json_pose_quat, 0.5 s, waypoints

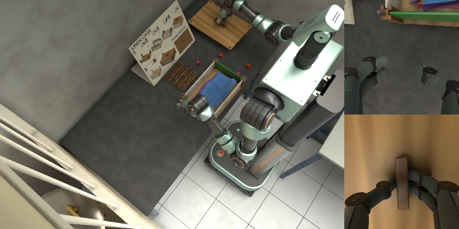R 601 -385 896, 18 0 -98, -3 -100 0, 12, tips 0 -14 145, 12 15 146, -12 15 147. L 400 249 957, 38 -5 -92, -93 -2 -38, 40, tips 0 29 145, 12 -28 147, -12 -28 147. Base. Camera 49 734 2368, 25 -28 -93, -78 -62 -2
{"right": {"position": [0.601, -0.385, 0.896], "rotation": [0.000, 0.996, -0.013, 0.091], "gripper": 0.012, "thumb": [0.000, -0.014, 0.145], "index": [0.012, 0.015, 0.146], "middle": [-0.012, 0.015, 0.147]}, "left": {"position": [0.400, 0.249, 0.957], "rotation": [0.117, -0.697, 0.690, -0.155], "gripper": 0.040, "thumb": [0.000, 0.029, 0.145], "index": [0.012, -0.028, 0.147], "middle": [-0.012, -0.028, 0.147]}, "base": [0.000, 0.000, 0.000]}

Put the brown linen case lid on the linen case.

{"right": {"position": [0.531, -0.336, 0.961], "rotation": [-0.010, 0.989, 0.116, 0.090], "gripper": 0.000, "thumb": [0.000, 0.011, 0.132], "index": [0.012, -0.004, 0.138], "middle": [-0.012, -0.007, 0.137]}, "left": {"position": [0.399, 0.249, 0.957]}}
